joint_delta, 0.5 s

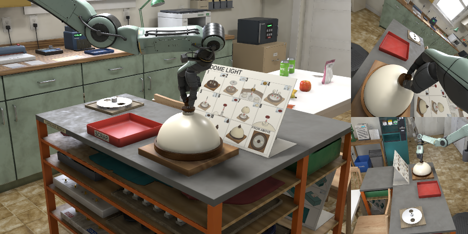R joints 24 47 46 33 -111 -115, 653 -155 205, 0 0 -100, -13 99 0, 9, tips 20 36 148, 21 76 149, 8 54 76, -13 51 67. Torso joints 836. Base. Camera 147 -1456 606, 32 90 -31, 94 -33 -1

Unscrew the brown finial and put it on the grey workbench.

R500498515502490510491t501512497i501492497m500500500r500500500 B500500500
